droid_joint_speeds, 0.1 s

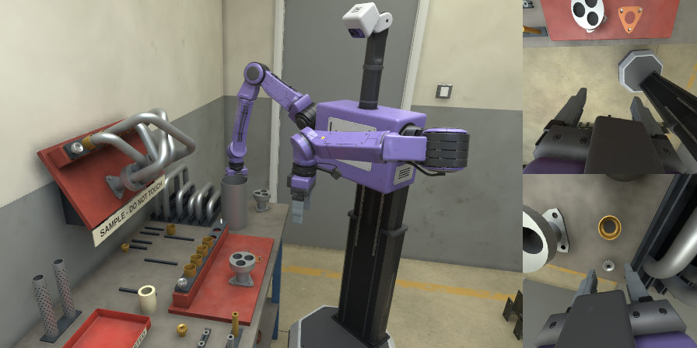R joints 155 48 -46 121 -47 -13 -80, 246 -515 856, 0 0 -100, 95 -32 0, 50. L joints 109 35 75 117 -48 -96 48, 404 71 1051, 0 0 -100, -87 -50 0, 81. Torso joints 820. Base. Camera 1061 717 1523, -57 -74 -36, -79 61 2

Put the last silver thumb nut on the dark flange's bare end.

[-0.23, 0.08, 0.12, -0.08, -0.07, 0.12, 0.03, 0.47, 0.00, 0.00, 0.00, -0.01, 0.00, 0.00, -0.01, 0.14, 0.000, 0.000, 0.000, 0.00]
